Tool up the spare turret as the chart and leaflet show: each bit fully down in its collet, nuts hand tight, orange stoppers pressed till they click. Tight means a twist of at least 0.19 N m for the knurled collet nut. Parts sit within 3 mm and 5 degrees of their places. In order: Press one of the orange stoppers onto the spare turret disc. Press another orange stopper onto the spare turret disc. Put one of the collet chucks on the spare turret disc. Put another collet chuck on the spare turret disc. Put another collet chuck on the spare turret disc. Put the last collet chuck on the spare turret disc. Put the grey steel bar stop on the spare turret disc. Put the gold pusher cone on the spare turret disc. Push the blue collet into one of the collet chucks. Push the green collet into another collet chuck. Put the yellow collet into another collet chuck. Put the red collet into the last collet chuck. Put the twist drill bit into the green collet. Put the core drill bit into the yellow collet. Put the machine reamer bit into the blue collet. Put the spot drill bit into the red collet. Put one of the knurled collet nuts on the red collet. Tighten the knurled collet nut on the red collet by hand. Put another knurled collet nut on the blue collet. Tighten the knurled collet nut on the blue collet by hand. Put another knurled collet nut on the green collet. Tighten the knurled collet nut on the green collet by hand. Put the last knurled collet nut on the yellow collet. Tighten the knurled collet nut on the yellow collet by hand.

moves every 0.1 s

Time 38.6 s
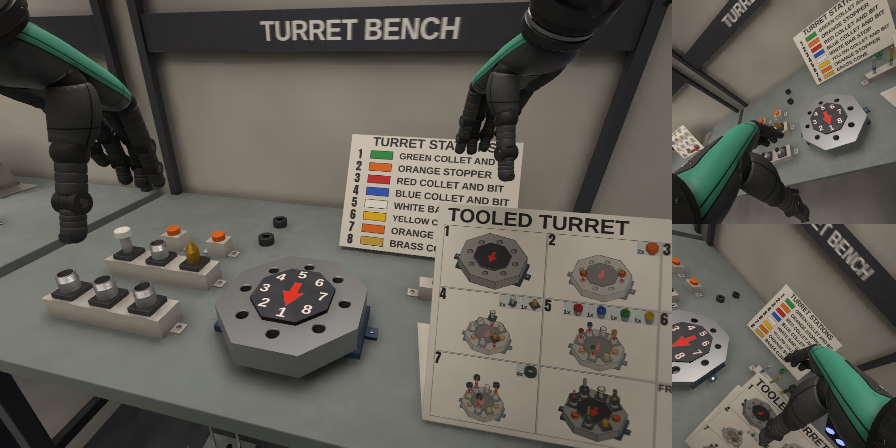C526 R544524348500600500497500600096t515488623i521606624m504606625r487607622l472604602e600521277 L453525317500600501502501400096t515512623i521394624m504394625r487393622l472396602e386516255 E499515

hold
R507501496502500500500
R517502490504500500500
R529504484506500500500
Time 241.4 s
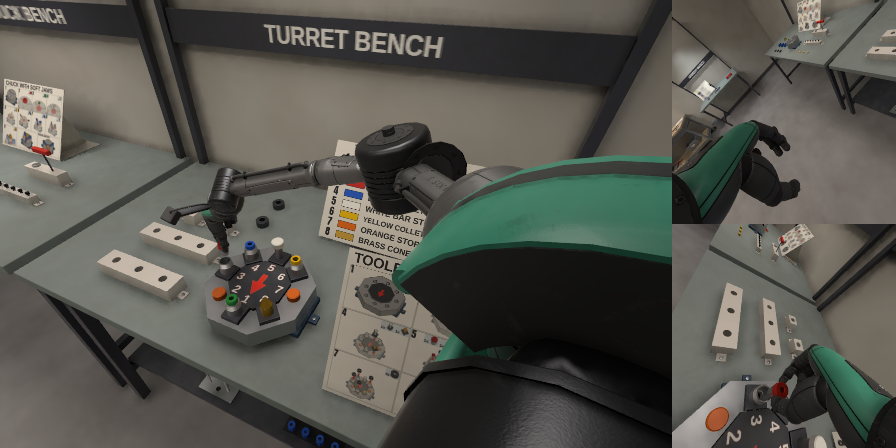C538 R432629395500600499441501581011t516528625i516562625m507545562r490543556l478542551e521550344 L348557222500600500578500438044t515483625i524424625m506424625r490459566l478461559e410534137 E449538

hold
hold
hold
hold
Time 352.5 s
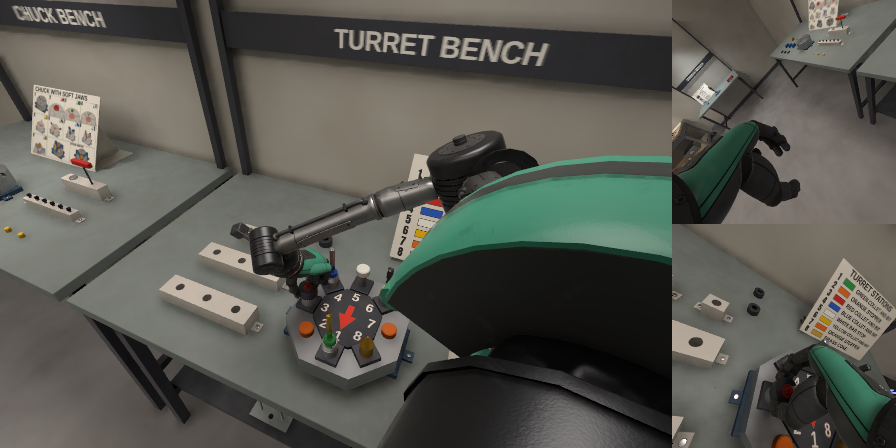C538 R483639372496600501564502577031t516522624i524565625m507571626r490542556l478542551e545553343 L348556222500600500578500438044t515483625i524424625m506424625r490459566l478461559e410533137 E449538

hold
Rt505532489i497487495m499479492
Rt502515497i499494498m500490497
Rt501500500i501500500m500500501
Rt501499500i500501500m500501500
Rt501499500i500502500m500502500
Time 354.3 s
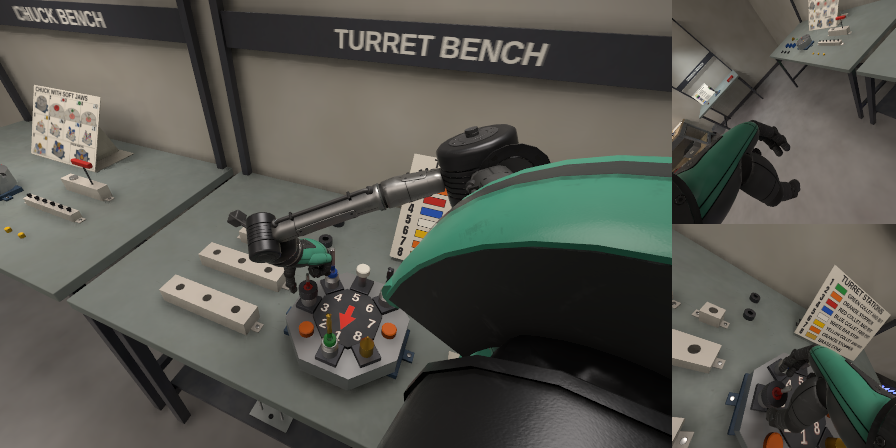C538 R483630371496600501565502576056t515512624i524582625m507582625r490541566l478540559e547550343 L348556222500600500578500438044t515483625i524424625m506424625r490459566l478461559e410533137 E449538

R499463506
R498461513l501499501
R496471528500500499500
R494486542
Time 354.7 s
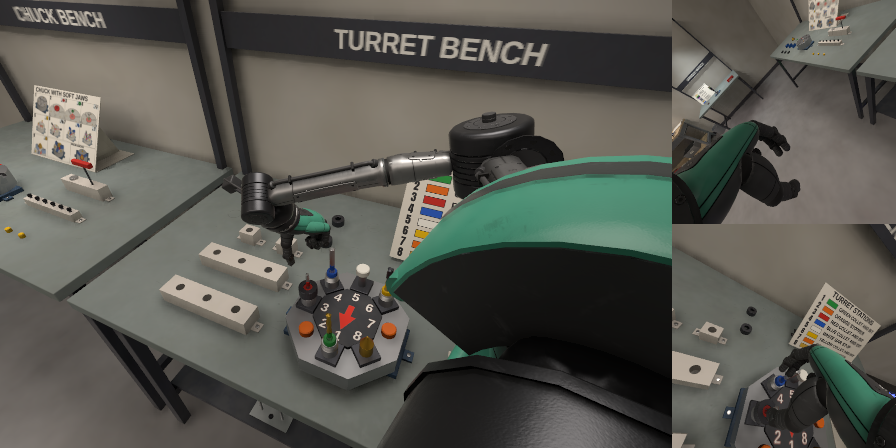C538 R482617380497600501565501576056t515512624i524582625m507582625r490540566l479539560e549546344 L348556222500600500578500438044t515483625i524424625m506424625r490459566l478461559e410533137 E449538

R495501550e482499504
R500510552500500499500
R513516545
R529520535500499500500
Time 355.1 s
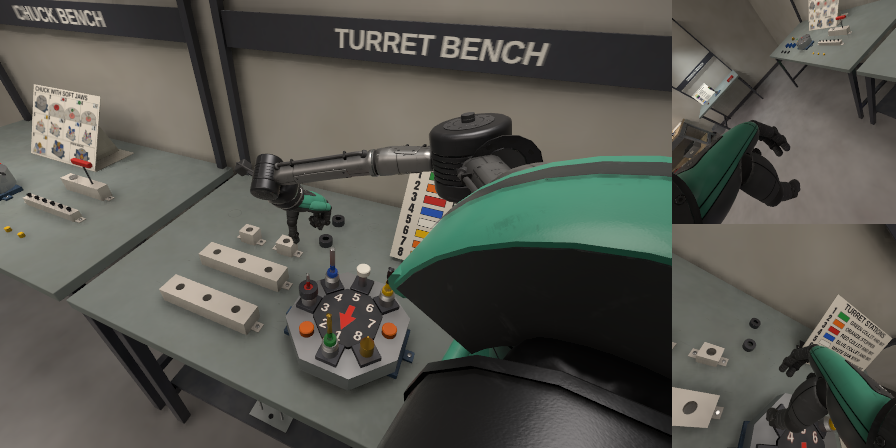C538 R485621399498600500565501576056t515512624i524582625m507582625r490540566l479539560e543547345 L348556222500600500578500438044t515483625i524424625m506424625r490459566l478461559e410533137 E449538

R543520522
R549518510501499500500
R550516502501500499500
R547514497500500499500
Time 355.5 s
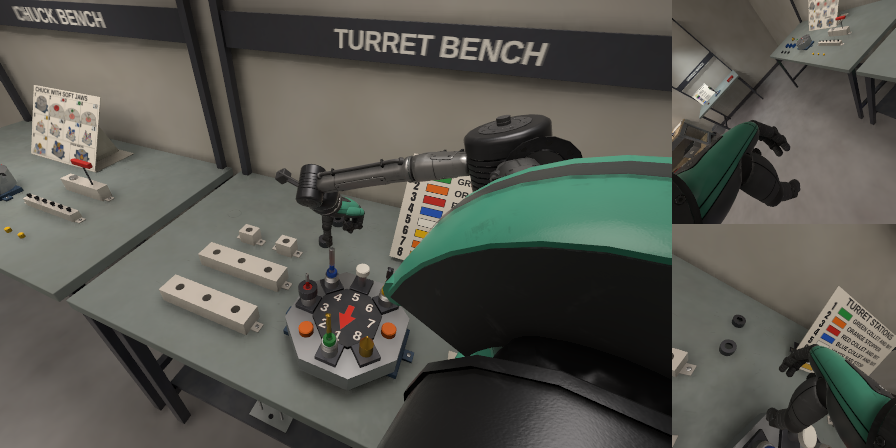C538 R504628403499600501564500577056t515512624i524582625m507582625r490540566l479539560e554546342 L348556222500600500578500438044t515483625i524424625m506424625r490459566l478461559e410533137 E449538

R539510495
R530507495
R517504497
R507502499
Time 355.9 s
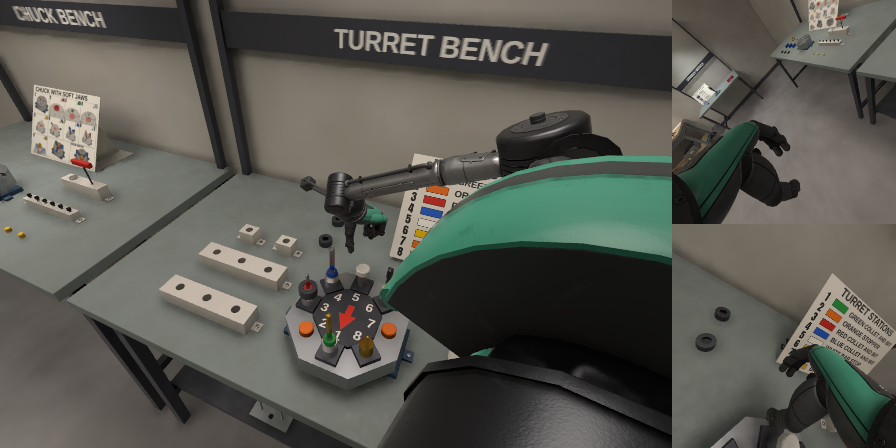C538 R515631401498600500564501577056t515512624i524582625m507582625r490540566l479539560e563544339 L348556222500600500578500438044t515483625i524424625m506424625r490459566l478461559e410533137 E449538

hold
hold
hold
B502501500
B508502500
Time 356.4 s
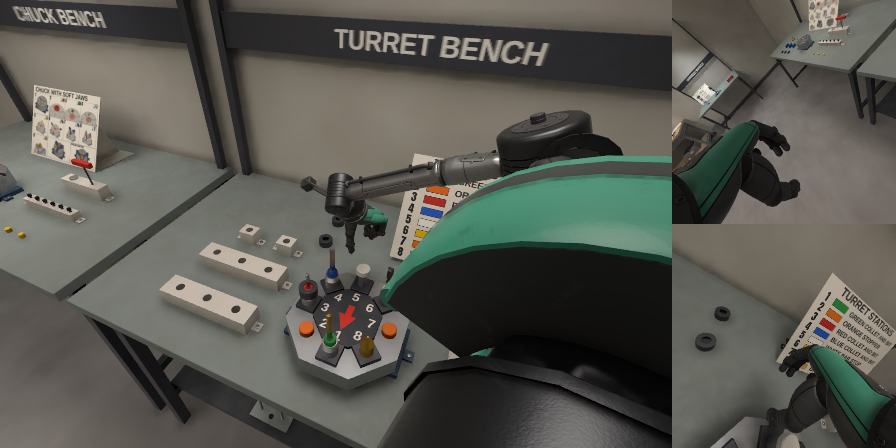C538 R515631401499600500564501577056t515512624i524582625m507582625r490540566l479539560e563544339 L348556222500600500578500438044t515483625i524424625m506424625r490459566l478461559e410533137 E449538

B516504500
B523507500
B529509500
B535510500
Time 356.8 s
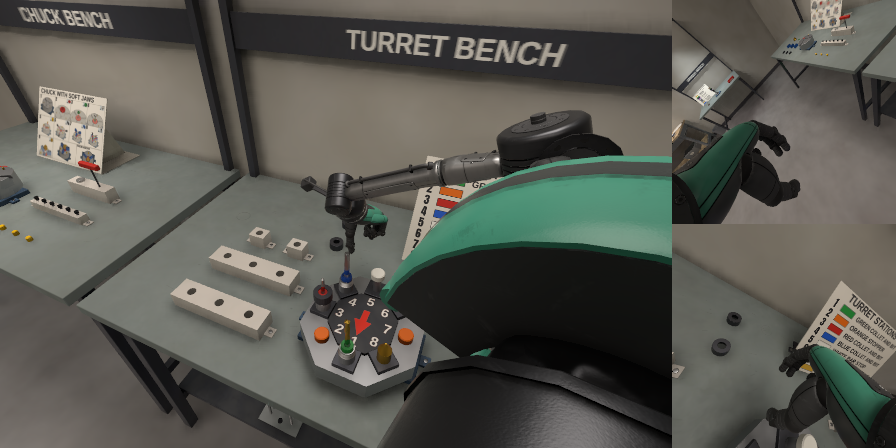C538 R515631401498600500564501577056t515512624i524582625m507582625r490540566l479539560e562544339 L348556222500600500578500438044t515483625i524424625m506424625r490459566l478461559e409533137 E449538

B539511500
B541512500
B541512500
B540511500
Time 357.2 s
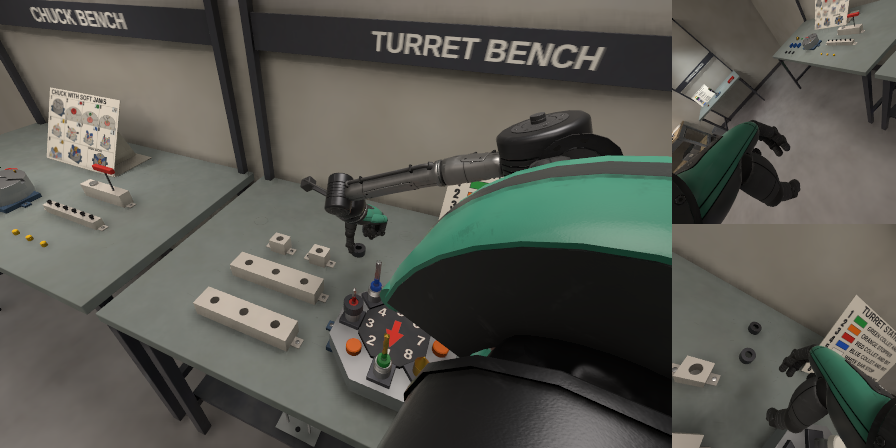C538 R515631401499600500564501577056t515512624i524582625m507582625r490540566l479539560e563544339 L348556222500600500578500438044t515483625i524424625m506424625r490459566l478461559e410533137 E449538

B538511500
B535510500
B530509500
B523506500
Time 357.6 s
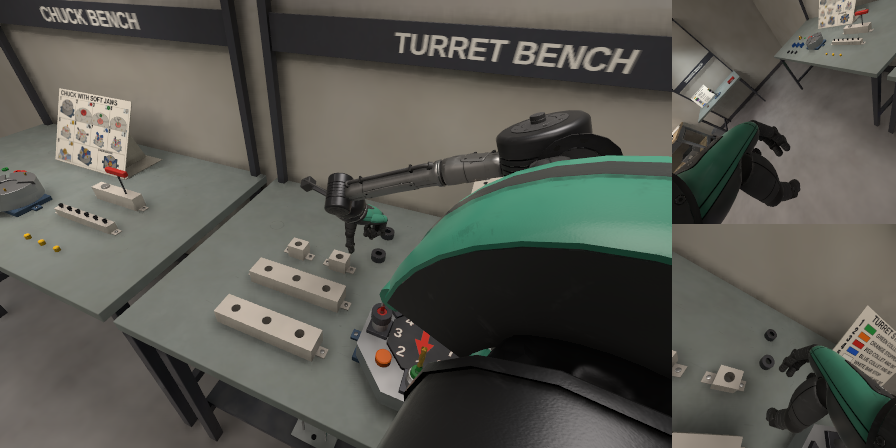C538 R515631401499600500564500577056t515512624i524582625m507582625r490540566l479539560e565544338 L348556222500600500578500438044t515483625i524424625m506424625r490459566l478461559e412533136 E449538

B516504500
B508502500
hold
hold
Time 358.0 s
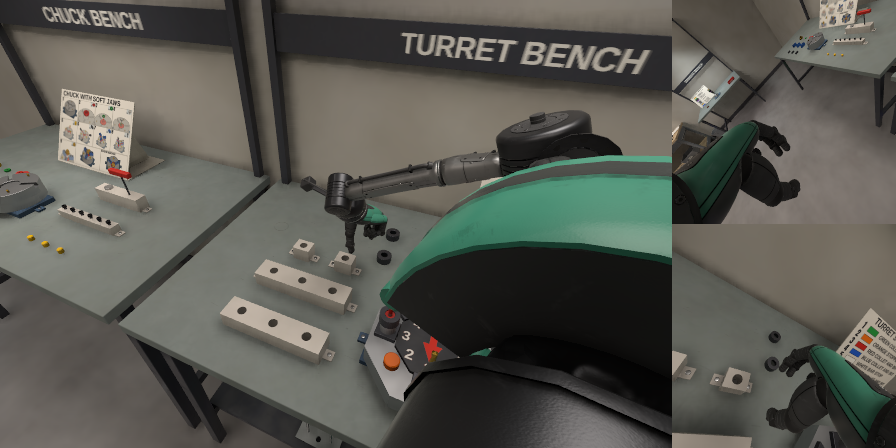C538 R515631401499600500564501577056t515512624i524582625m507582625r490540566l479539560e563544339 L348556221500600500578500438044t515483625i524424625m506424625r490459566l478461559e410533136 E449538

hold
hold
hold
R510509512500496500500
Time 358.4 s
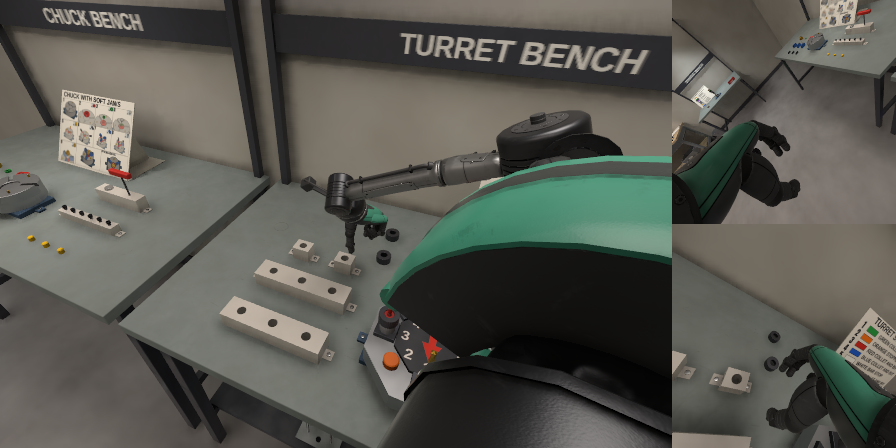C538 R515632402499600500564501577056t515512624i524582625m507582625r490540566l479539560e563544339 L348556222500600500578500438044t515483625i524424625m506424625r490459566l478461559e410533137 E449538

R522519524500491499500
R531525531500487499500
R532528533500485500500
R531529532500486500500
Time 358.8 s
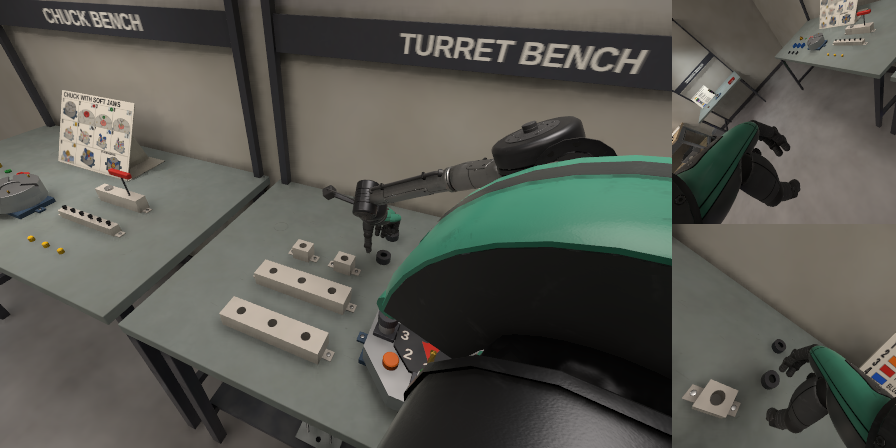C538 R527642415499600499549501587056t515512624i524582625m507582625r490540566l479539560e563546339 L348556222500600500578500438044t515483625i524424625m506424625r490459566l478461559e410533137 E449538

R527529529500489499500
R520526522501493499500
R513522514501496500500
R506512506
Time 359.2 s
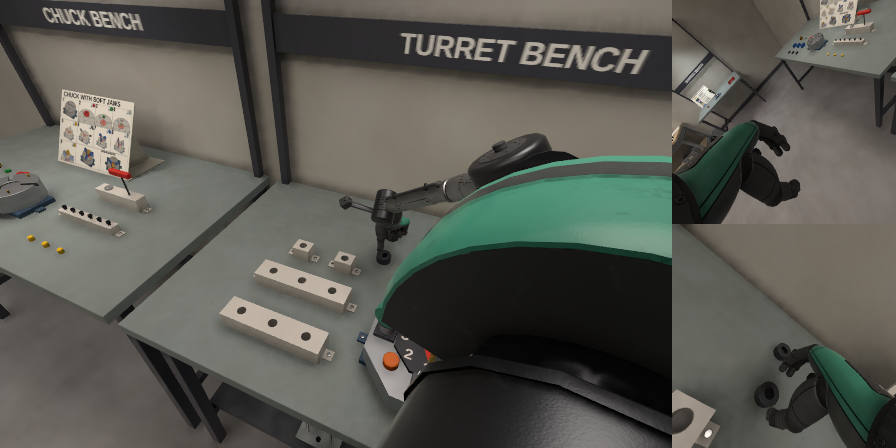C538 R534653422500600499540501592056t515512624i524582625m507582625r490540566l479539560e558552340 L348556222500600500578500438044t515483625i524424625m506424625r490459566l478461559e410533137 E449538

R503504502
hold
hold
hold
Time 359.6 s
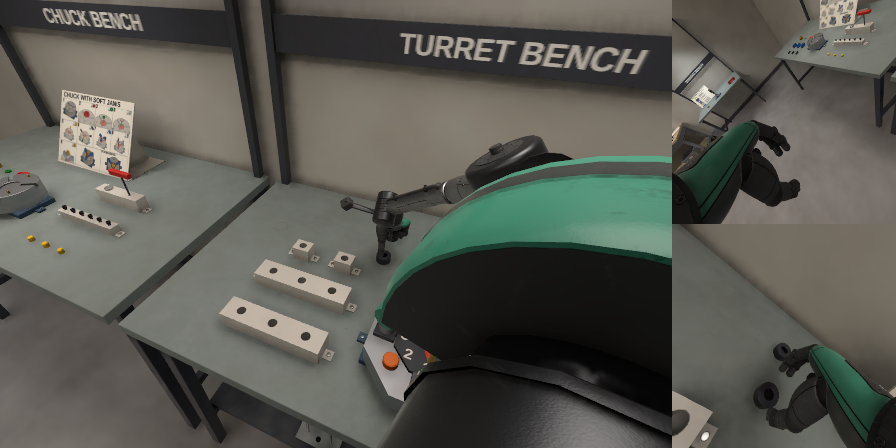C538 R534653423500600500540500592056t515512624i524582625m507582625r490540566l479539560e557553340 L348556222500600500578500438044t515483625i524424625m506424625r490459566l478461559e410533137 E449538

R499509499
R498517499
R498519499
R499516500
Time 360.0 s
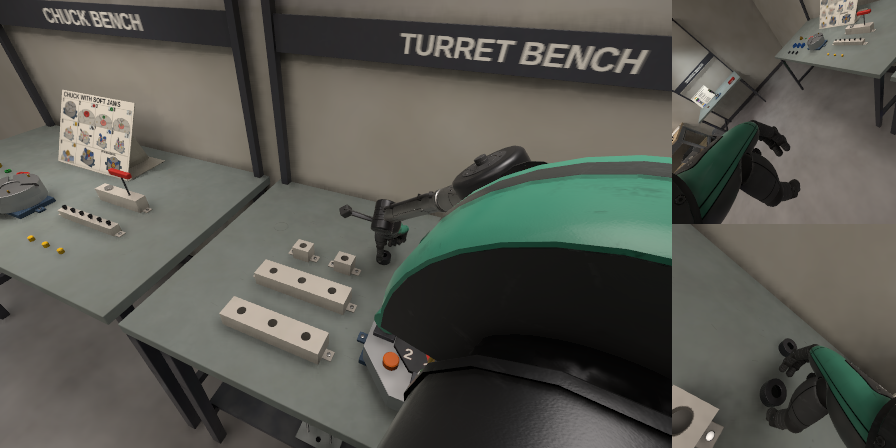C538 R534659422500600500540500591056t515512624i524582625m507582625r490540566l479539560e554557340 L348556222500600500578500438044t515483625i524424625m506424625r490459566l478461559e410533137 E449538

R500514500
R500512500
R500507499
R500503500
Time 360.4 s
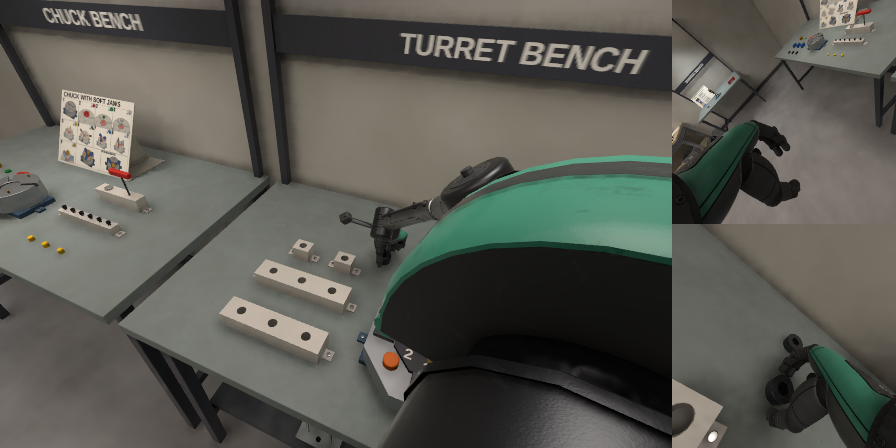C538 R534663422500600500540500591056t515512624i524582625m507582625r490540566l479539560e551560340 L348556222500600500578500438044t515483625i524424625m506424625r490459566l478461559e410533137 E449538

R500500500
hold
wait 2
Rt500505500i500495500m500495500
hold
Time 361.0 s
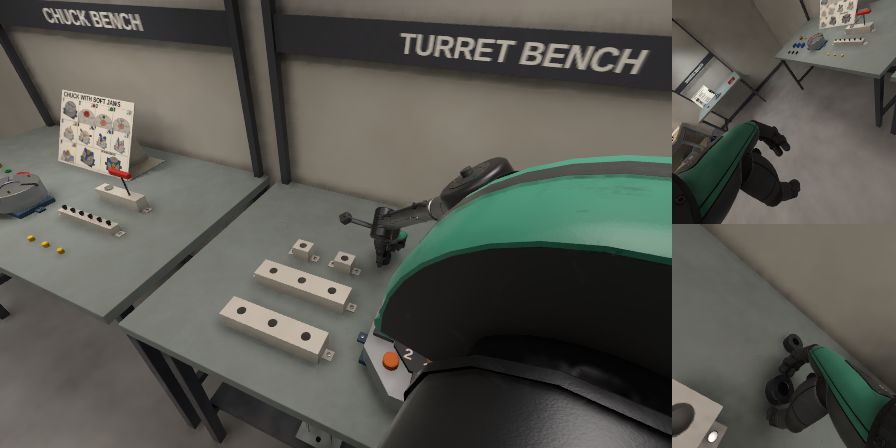C538 R534663422500600500540500591051t515514624i524580625m507580625r490540566l479539560e551561340 L348556222500600500578500438044t515483625i524424625m506424625r490459566l478461559e410533137 E449538

Rt500505500i500495500m500495500
Rt500504500i500495500m500495500
Rt500504500i500495500m500495500
Rt500504500i500495500m500495500
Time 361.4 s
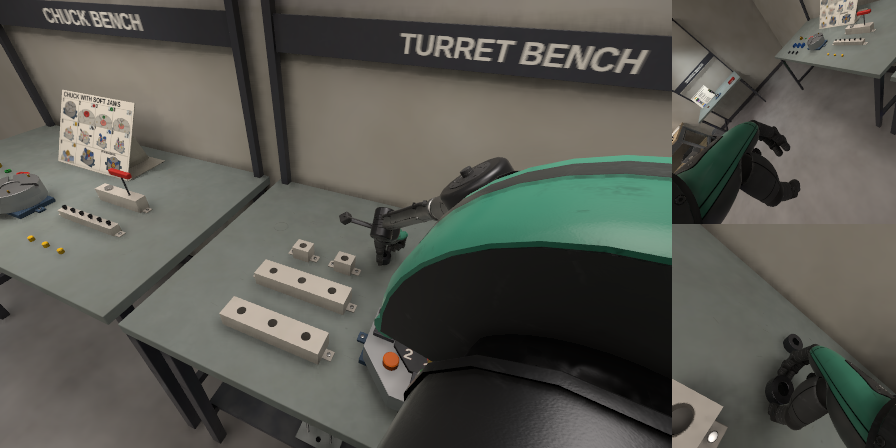C538 R534663422500600500540500591041t515518624i524574625m507575625r490540566l479539560e551561340 L348556222500600500578500438044t515483625i524424625m506424625r490459566l478461559e410533137 E449538

Rt500504500i500495500m500495500
Rt500504500i500495500m499500500
Rt499500500i500499500m500499500
Rt500507499i500497499m500496499l500500499
Rt501514497i499494499m500492498r500500497l500500497
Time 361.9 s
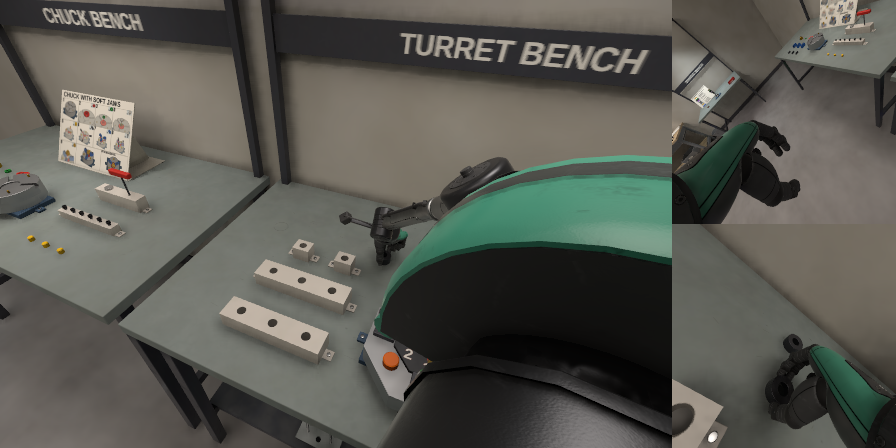C538 R534663422500600500540500591038t515520625i524571626m506573625r490540566l479539560e551560340 L348556222500600500578500438044t515483625i524424625m506424625r490459566l478461559e410533137 E449538

Rt501517496i499493498l501500497
R500492500500498500500t501518496i499492498m499491497r500500497
R500479500500495500500i499491498r500500497l501501497
R501464501500491500500m500490497r500500497
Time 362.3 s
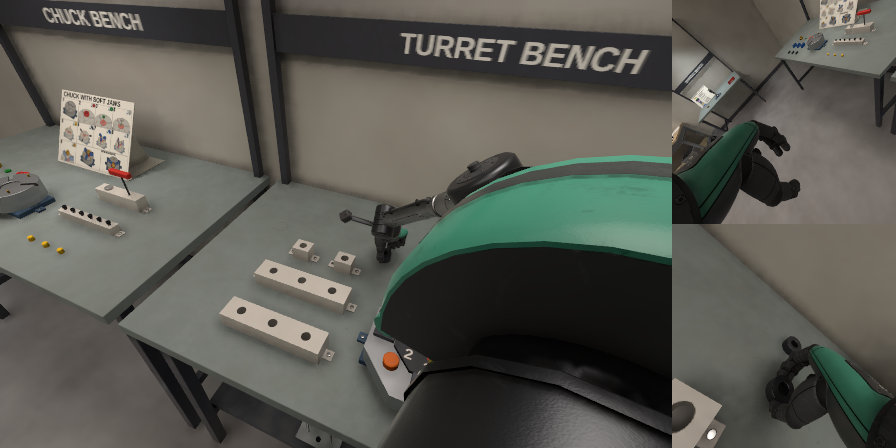C538 R534660422500600500537500593034t515522624i524570625m506571625r490540562l480539556e554557340 L348556222500600500578500438044t515483625i524424625m506424625r490459566l478461559e410533137 E449538

R501454500500486500500t501519496r500500497
R500448499499482500500i499491498r500500497l500500498
R499446499499480500500l500500498
R499448498499480500500r500501498l500500498
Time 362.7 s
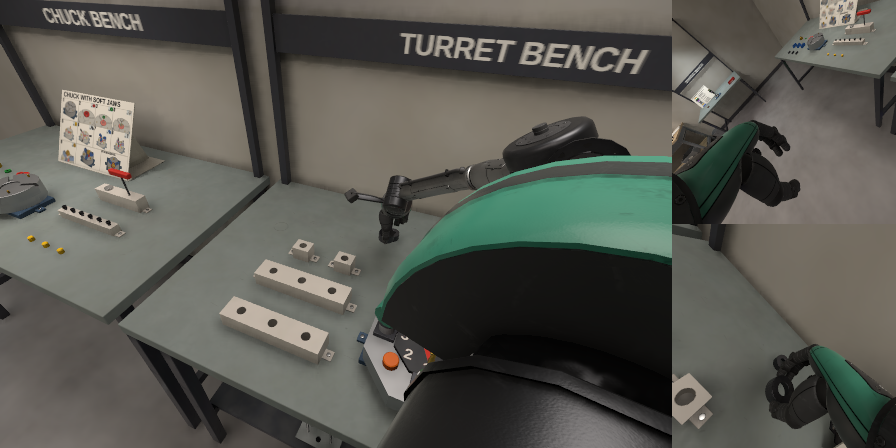C538 R534642422501600500518500598034t515522624i524570625m507571625r491540559l479540554e567545337 L348556222500600500578500438044t515483625i524424625m506424625r490459566l478461559e410533137 E449538

R498451496499481501500
R496455492499481501500
R495459489499480500500t502519495r499501499l500501499
R494464486500480500500e520488484 Le500500499
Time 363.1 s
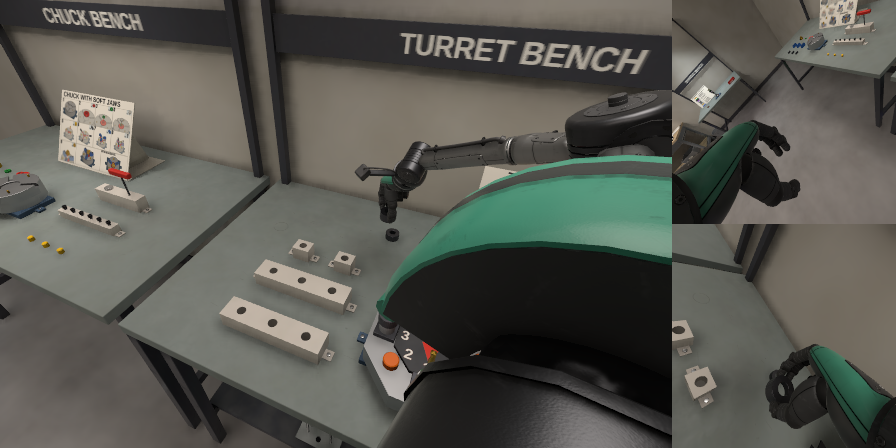C538 R533621419501600500487500599034t515522624i524570625m507571625r490541558l479540552e578536331 L348556222500600500578500438044t515483625i524424625m506424625r490459566l478461559e410533137 E449538

R493470485500480501500
R492478485499480501500r500501499l500501499
R493484486499481500500
R493487485499481500500
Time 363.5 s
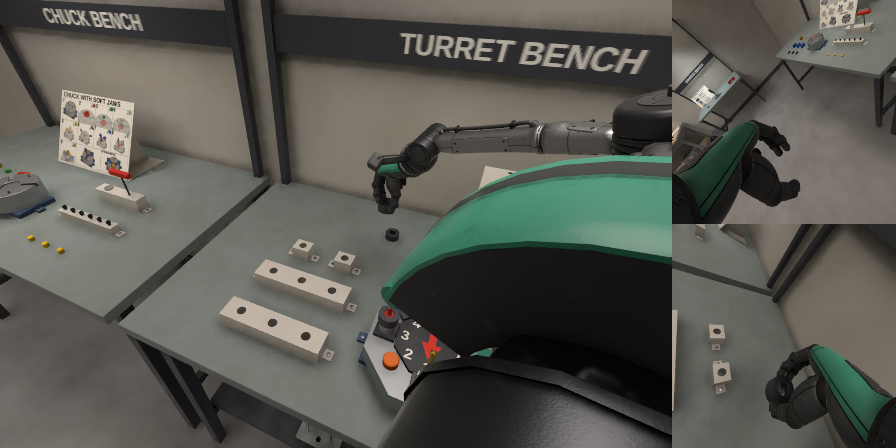C538 R530612414501600500463500593034t515522624i524570625m507571625r490542557l478541551e584532326 L348556222500600500578500438044t515483625i524424625m506424625r490459566l478461559e410533137 E449538

R493489484499480501500r500502499
R492491483499480501500
R492492482500481500500
R491494480500481500500
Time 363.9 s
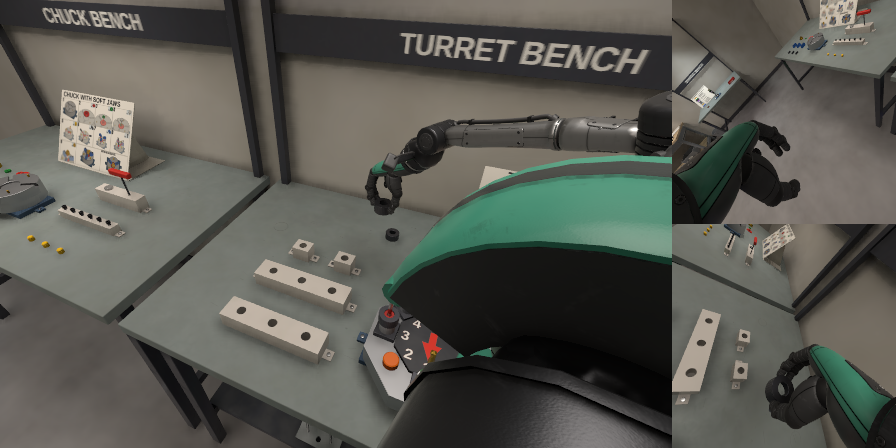C538 R527607406501600500436500577034t515522624i524570625m507571625r490543556l478542551e587531322 L348556222500600500578500438044t515483625i524424625m506424625r490459566l478461559e410533137 E449538

R491496478499481500500
R490497478499481501500
R490499477499480501500
R491500477499480500500
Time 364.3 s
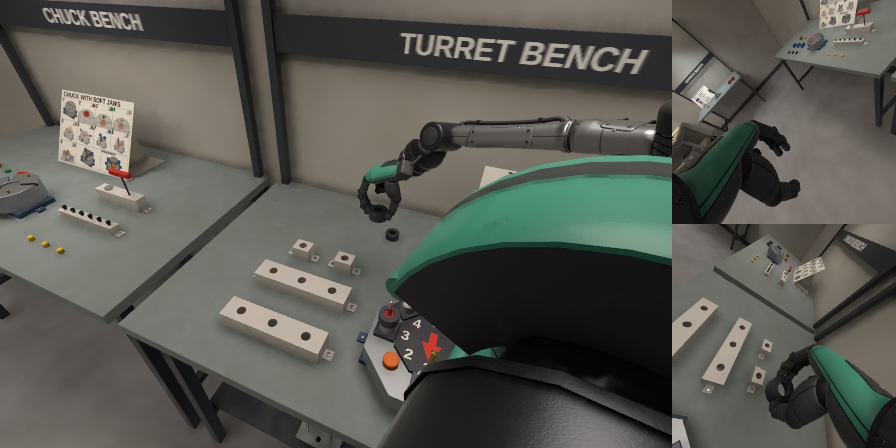C538 R523606398500600500419500559034t515522624i524570625m507571625r490543556l478542551e589531320 L348556222500600500578500438044t515483625i524424625m506424625r490459566l478461559e410533137 E449538

R491499478499481500500
R493499479500481500500
R495500480500481500500
R496500481499481500500
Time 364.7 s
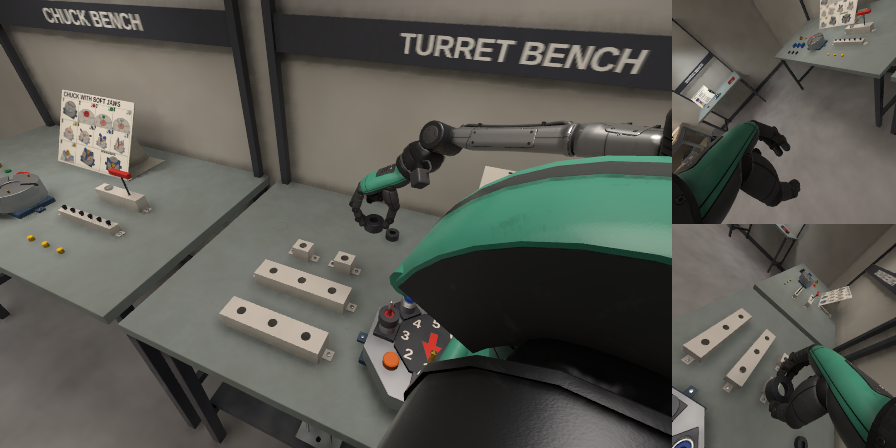C538 R520606388500600501405500531034t515522624i524570625m507571625r490543556l478542551e590532319 L348556222500600500578500438044t515483625i524424625m506424625r490459566l478461559e410533137 E449538

R497500482499481500500
R498499482499481500500e500506501
R499499481499481500500
R503499479499481500500
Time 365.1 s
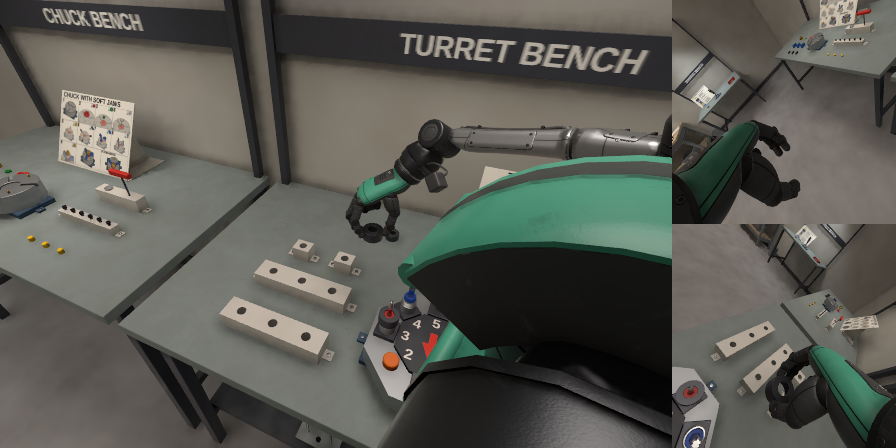C538 R519606381500600500400500507034t515522624i524570625m507571625r490543556l478542551e590534318 L348556222500600500578500438044t515483625i524424625m506424625r490459566l478461559e410533137 E449538

R507500477499480500500
R512499479500480500500
R516499483500481500500
R519500487499481500500
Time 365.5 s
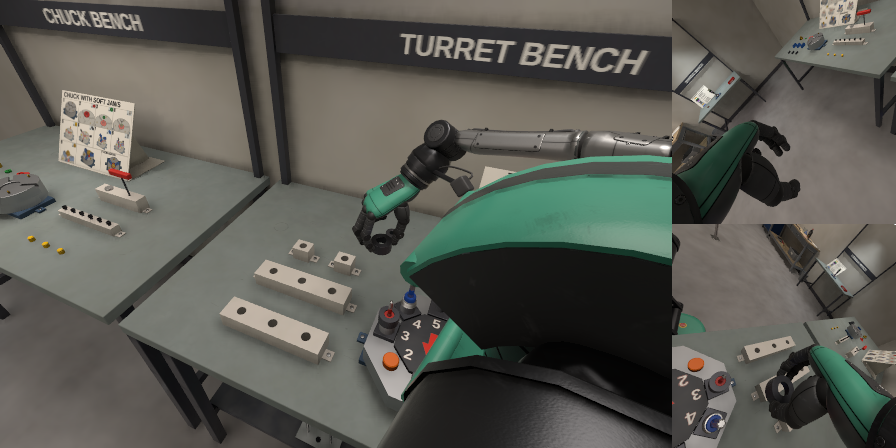C538 R523606372500600501403500476034t515522624i524570625m507571625r490543556l478542551e592534316 L348556222500600500578500438044t515483625i524424625m506424625r490459566l478461559e410533137 E449538

R520500490499481500500
R518501492499481500500
R515501494499481500500
R514504494499484499500
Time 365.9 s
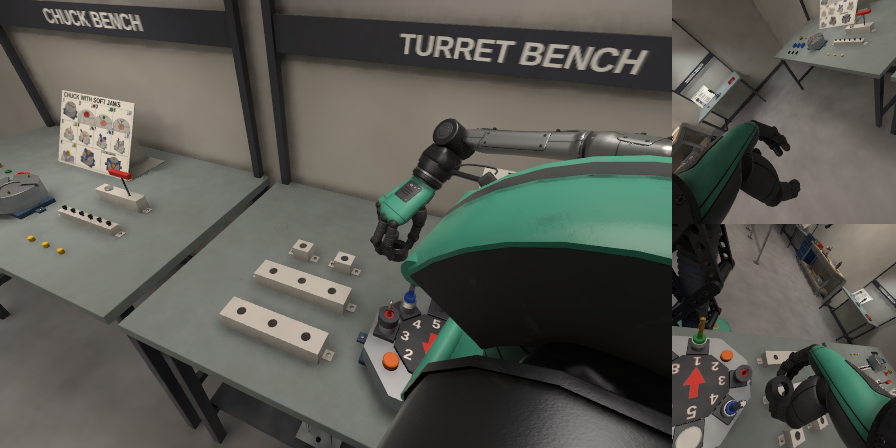C538 R531606368500600500413500450034t515522624i524570625m507571625r490543556l478542551e592534316 L348556222500600500578500438044t515483625i524424625m506424625r490459566l478461559e410533137 E449538

R515509493500489499500
R513510494500494500500
R507505497
R502501499
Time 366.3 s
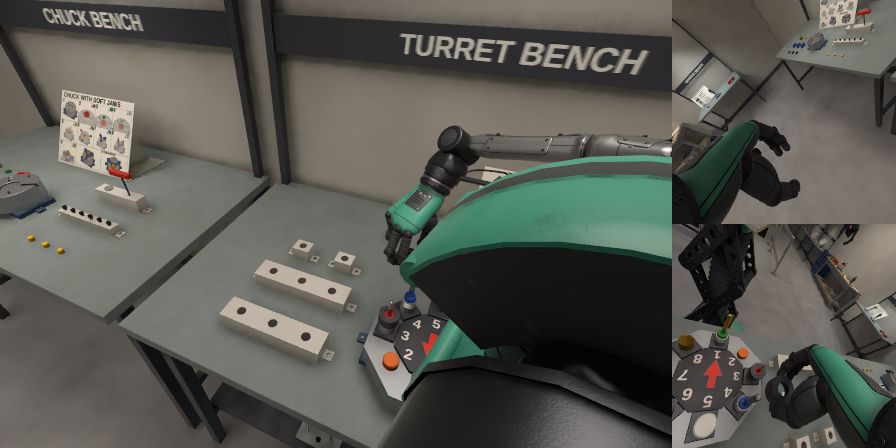C538 R535610366500600500419500441034t515522624i524570625m507571625r490543556l478542551e592534316 L348556222500600500578500438044t515483625i524424625m506424625r490459566l478461559e410533137 E449538

hold
hold
hold
R506508499500500499500
R512516497500500498500
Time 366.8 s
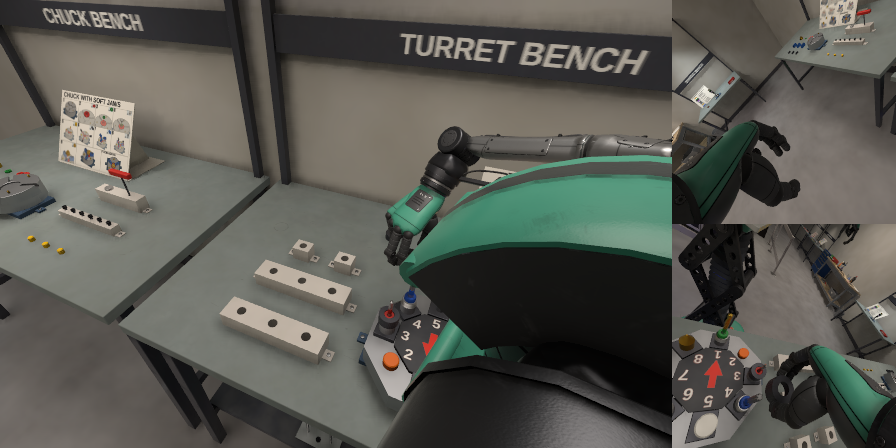C538 R536611366500600500419500441034t515522624i524570625m507571625r490543556l478542551e592534316 L348556222500600500578500438044t515483625i524424625m506424625r490459566l478461559e410533137 E449538

R511519497
R507517498500500499500
R503515500
R501514500
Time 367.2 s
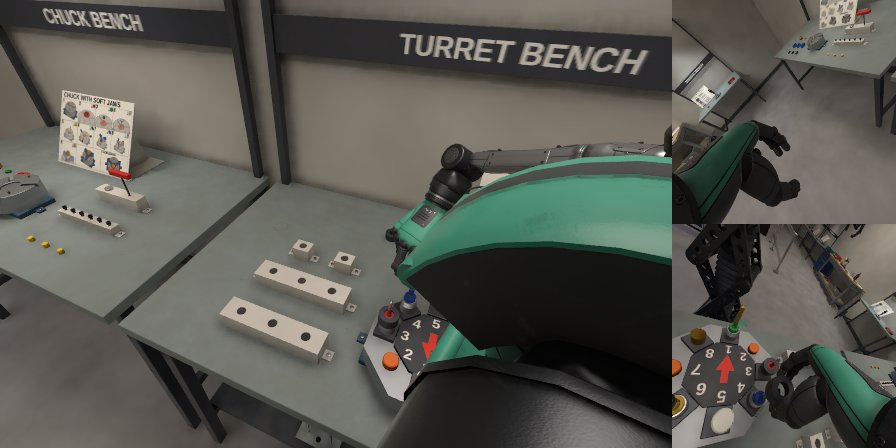C538 R540619365502600500419501441034t515522624i524570625m507571625r490543556l478542551e591534317 L348556222500600500578500438044t515483625i524424625m506424625r490459566l478461559e410533137 E449538

R500513500
R500514499
R500518500
R500522499
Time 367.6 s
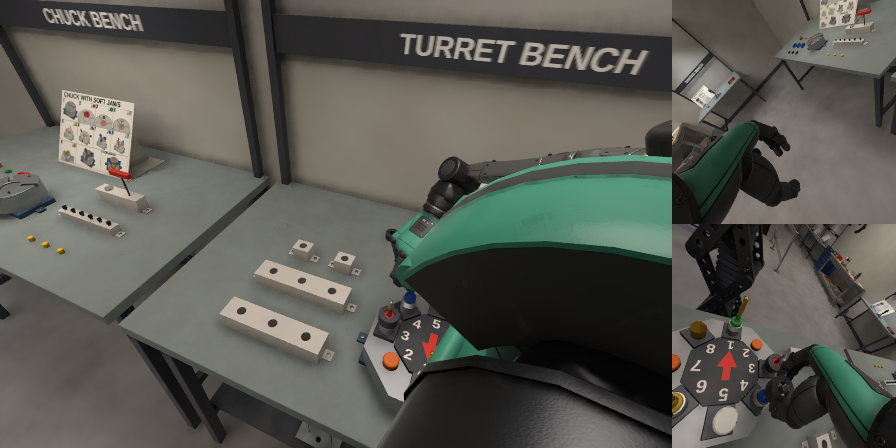C538 R540625365502600500419502441034t515522624i524570625m507571625r490543556l478542551e589535320 L348556222500600500578500438044t515483625i524424625m506424625r490459566l478461559e410533137 E449538

R500523500
R499520500
R500516500
R500513499
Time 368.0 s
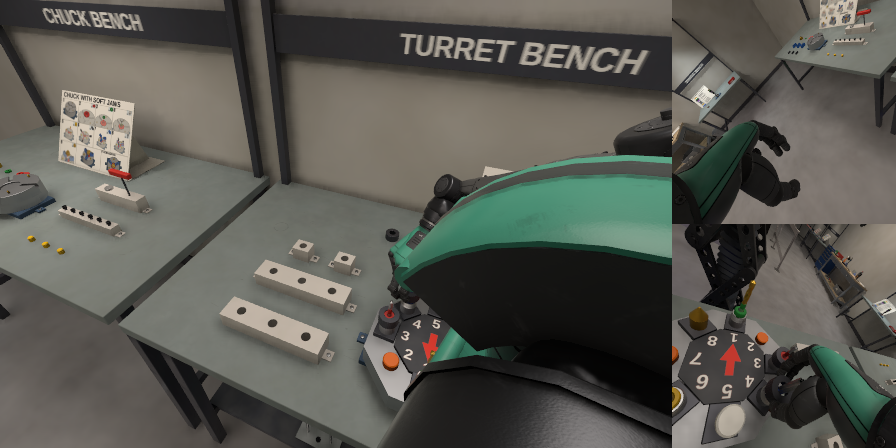C538 R540634365502600500419502441034t515522624i524570625m507571625r490543556l478542551e586537323 L348556222500600500578500438044t515483625i524424625m506424625r490459566l478461559e410533137 E449538

R500510499
R500507500
hold
R500501500
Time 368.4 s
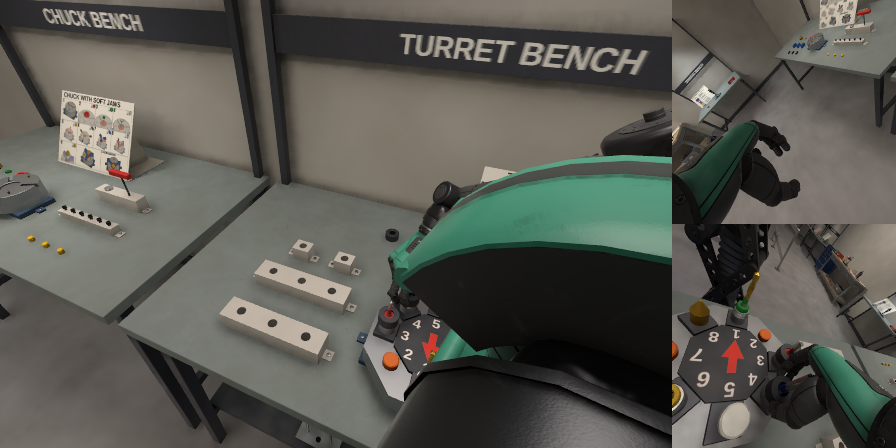C538 R540637365502600500419502441034t516521624i524569625m507571625r490543556l478542551e585537325 L348556222500600500578500438044t515483625i524424625m506424625r490459566l478461559e410533137 E449538

hold
hold
R499501500500508500500
R499501500500518500500e509500489
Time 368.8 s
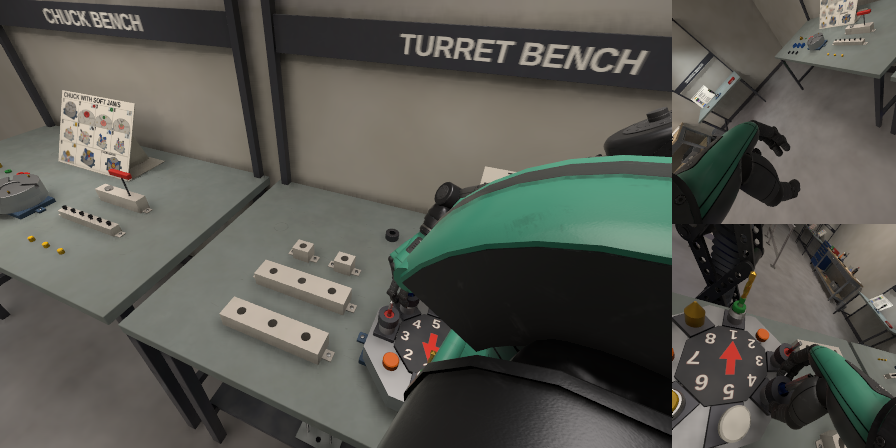C538 R540637365502600499415501447034t516521624i524569625m507570625r490543556l478542551e585537324 L348556222500600500578500438044t515483625i524424625m506424625r490459566l478461559e410533137 E449538

R499501500501532499500
R499501500501543499500
R499501501501549500500
R499501501501549500500
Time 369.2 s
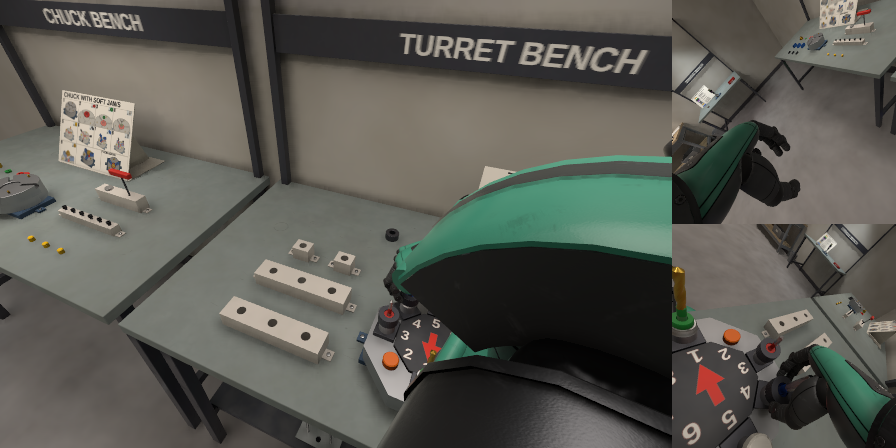C538 R539637365502600499400502505034t515521624i524569625m507570625r490543556l478542551e593534315 L348556222500600500578500438044t515483625i524424625m506424625r490459566l478461559e410533137 E449538

R500501501501541500500
R500501501501530501500
R500501501500516500500
R500501501500506500500
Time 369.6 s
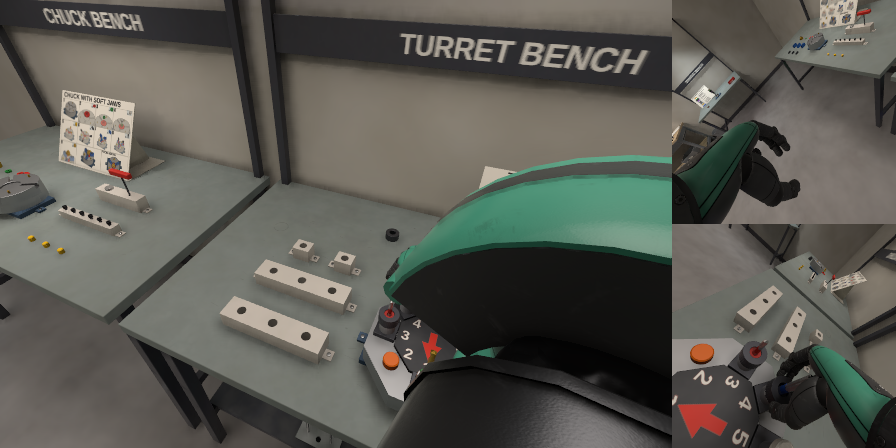C538 R539637365501600498408502539034t515521624i524569625m507570625r490543556l478542551e596530311 L348556222500600500578500438044t515483625i524424625m506424625r490459566l478461559e410533137 E449538

hold
hold
R500500500
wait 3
R500499500
hold
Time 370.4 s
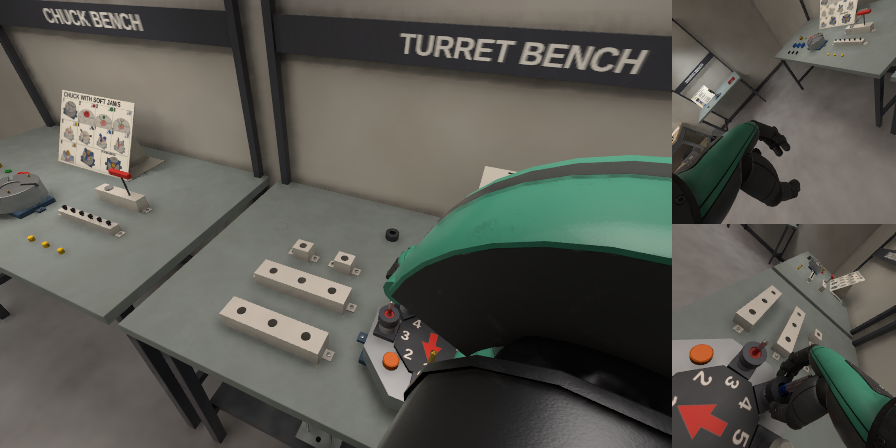C538 R539637365501600499408501540034t515521624i524569625m507570625r490543556l478542551e596529310 L348556222500600500578500438044t515483625i524424625m506424625r490459566l478461559e410533137 E449538

R500500500
hold
Rt501520495m500492498
R500501500500499500500t500510498i499496499m500496499
R500501501500497500500t500499500i500501500m500499500
R500501501499493499500m500501500
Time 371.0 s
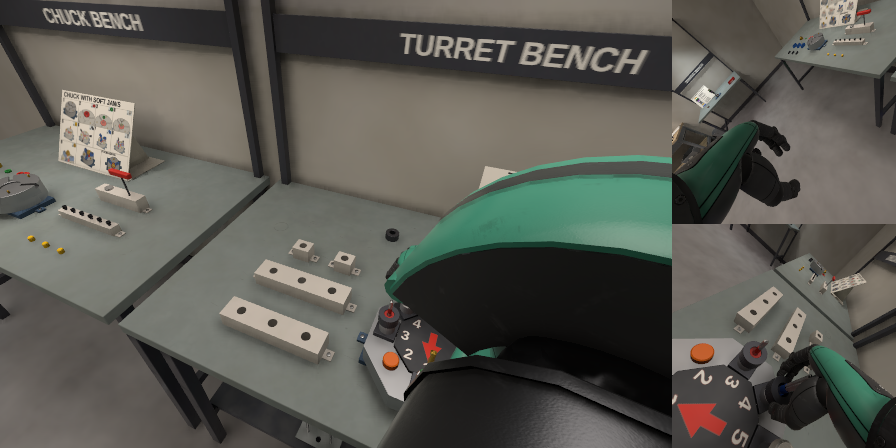C538 R539637365501600499407501537037t516519624i524570625m507571625r490543556l478542551e596530310 L348556222500600500578500438044t515483625i524424625m506424625r490459566l478461559e410533137 E449538

R500501500499488499500t500499500i500502500m500502500
R500501500500477500500t499498500i500502500m500503500
R500501500500463500500t499497500i500503500m500503500
R500500500499453500500
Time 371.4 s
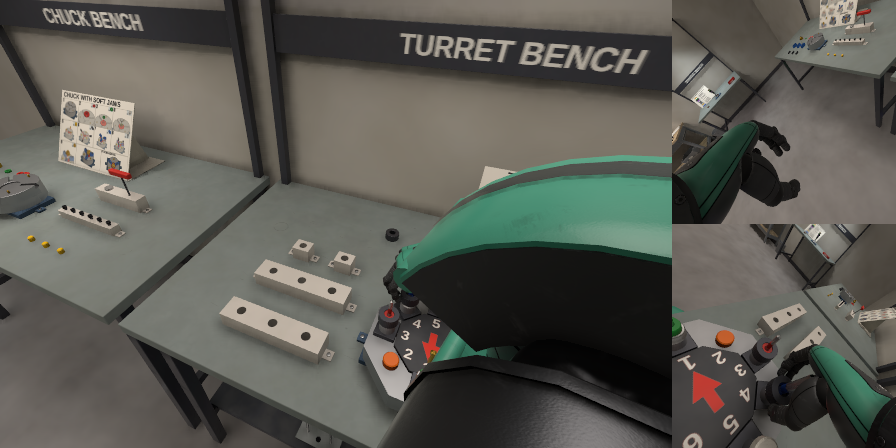C538 R539638365502600499400502506041t515517624i524572625m507574625r490543556l478542551e594534313 L348556222500600500578500438044t515483625i524424625m506424625r490459566l478461559e410533137 E449538

R500500499499450500500t500499500i500503500r500499502l500499501
R500500500499449500500t500501500m500501500r500498504l500499504
R500500500499449500500r500496505l500499503
R500499500499449499500i500501500r500498506l501499505
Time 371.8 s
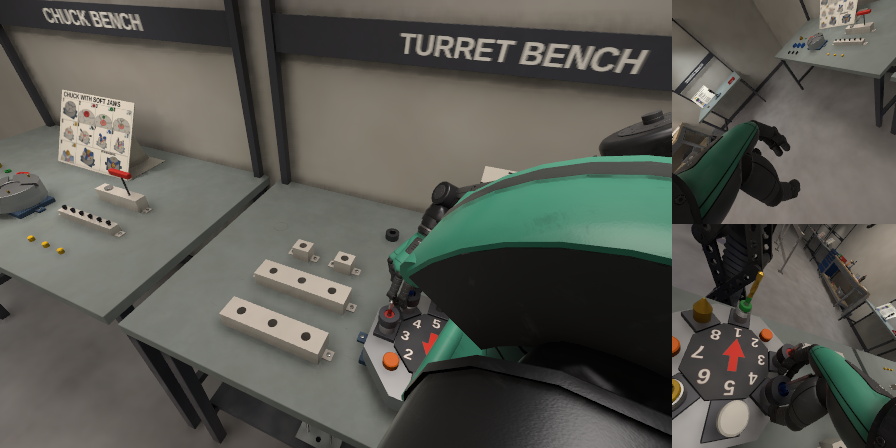C538 R539638365501600500421501438044t515517624i524575625m507575625r490541559l478540554e585538325 L348556222500600500578500438044t515483625i524424625m506424625r490459566l478461559e410533137 E449538

R501499499499450499500t500501500r500500504l500500503
R501500500499450499500r500501503l500500503
R501500500499449499500r500500502l500500502
R500500500499449499500r500500502
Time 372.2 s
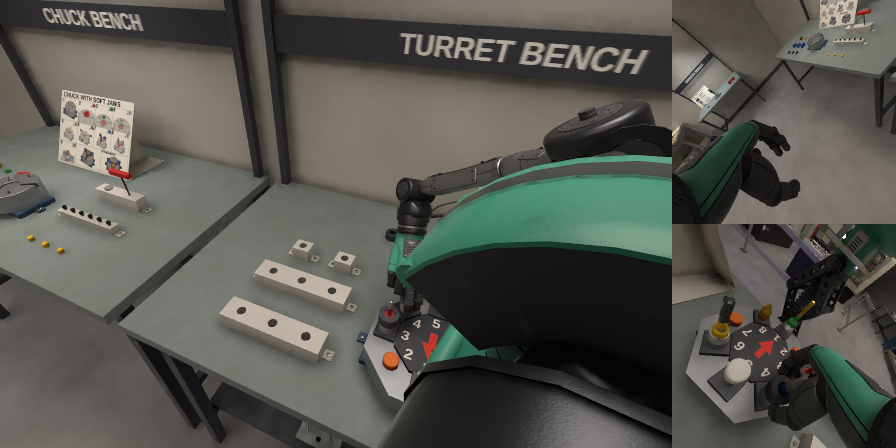C538 R540637365501600501491501400043t515517624i524576625m507575625r490540564l478540558e574540333 L348556222500600500578500438044t515483625i524424625m506424625r490459566l478461559e410533137 E449538

R501500500500450499500
R501500500500456499500r500500502l500500501
R500500500500465499500
R500500500500478499500
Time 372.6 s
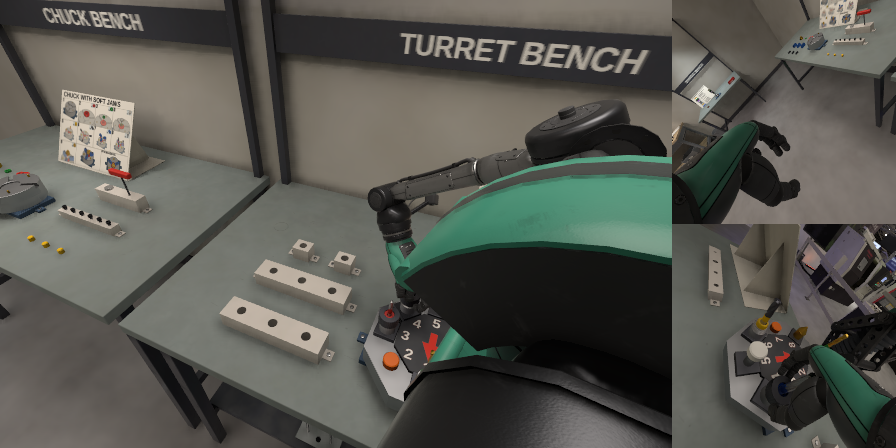C538 R540637365500600502543501410043t515517624i524576625m507575625r490540566l478540559e570541336 L348556222500600500578500438044t515483625i524424625m506424625r490459566l478461559e410533137 E449538

R499500500500491500500l501499501
hold
hold
Rt500501500
R500500500500502500500t500505500i500496500m500495500
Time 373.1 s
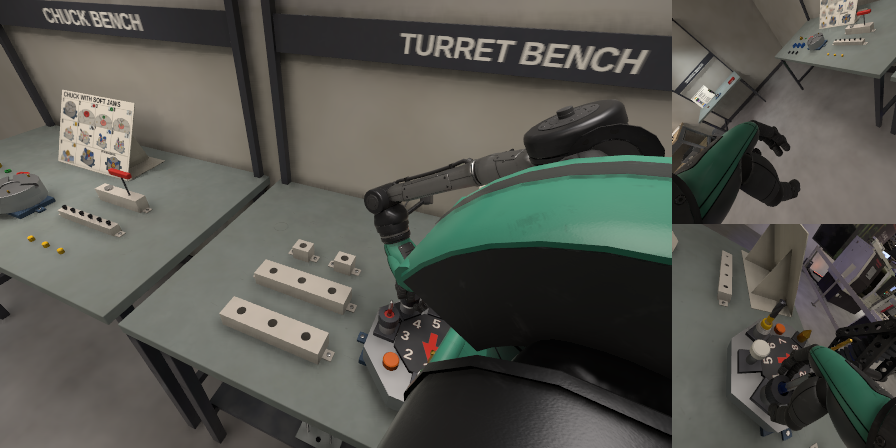C538 R540638365500600502550501413043t515518624i524576625m507575625r490540567l479539560e570541336 L348556222500600500578500438044t515483625i524424625m506424625r490459566l478461559e410533137 E449538

R500500500500504500500
R500500500500509500500t500505500i500496500m500495500
R500500500500515500500t500499500i500496500m499500500
R501500499500529500500t500504499i500499500m499498499r500500499
